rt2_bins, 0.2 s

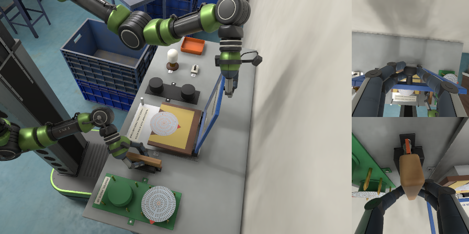R 462 -208 888, 69 -6 -72, 10 100 1, 15, tips 0 -15 144, 12 17 146, -12 17 147. L 753 -58 1196, 23 -4 -97, -14 -99 0, 18, tips 0 20 145, 12 -17 146, -12 -14 146. Base. Camera 611 -550 1761, -3 54 -84, 99 10 3

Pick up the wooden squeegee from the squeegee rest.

0 131 128 145 128 128 138 254 128 128 128 128 128 128 128 128 128 95 134 131 126 115 128 248 128 126 127 128 129 127 128 129 127 128 128 128
